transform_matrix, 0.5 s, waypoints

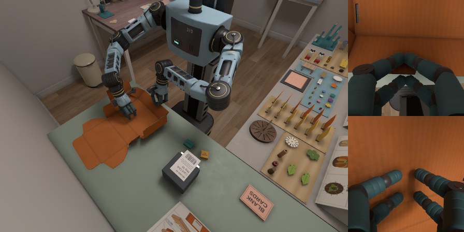R 521 -29 18, 2 37 -93, 4 93 37, 15, tips 18 -12 128, 19 18 130, -19 19 131, -19 -12 128. L 369 39 47, 27 -1 -96, -5 -100 0, 0, tips 18 4 131, 19 -8 131, -19 -6 130, -19 6 131. Base. Camera 752 515 752, -43 -40 -81, -68 73 0
right matrix: -0.999 0.036 0.019 0.521 0.041 0.927 0.372 -0.029 -0.005 0.372 -0.928 0.018; gripper: 0.015; thumb: 0.018 -0.012 0.128; index: 0.019 0.018 0.130; middle: -0.019 0.019 0.131; ring: -0.019 -0.012 0.128
left matrix: 0.962 -0.055 0.268 0.369 -0.054 -0.998 -0.011 0.039 0.268 -0.003 -0.963 0.047; gripper: 0.000; thumb: 0.018 0.004 0.131; index: 0.019 -0.008 0.131; middle: -0.019 -0.006 0.130; ring: -0.019 0.006 0.131
base: 0.000 0.000 0.000

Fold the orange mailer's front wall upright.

right matrix: -0.999 0.037 0.020 0.521 0.042 0.925 0.378 -0.028 -0.004 0.378 -0.926 0.010; gripper: 0.022; thumb: 0.019 -0.019 0.130; index: 0.019 0.019 0.131; ring: -0.019 -0.019 0.131
left matrix: 0.997 -0.055 0.062 0.409 -0.055 -0.998 -0.001 0.038 0.062 -0.002 -0.998 0.035; thumb: 0.018 0.000 0.130; index: 0.019 -0.004 0.129; middle: -0.019 -0.003 0.128; ring: -0.019 0.003 0.129
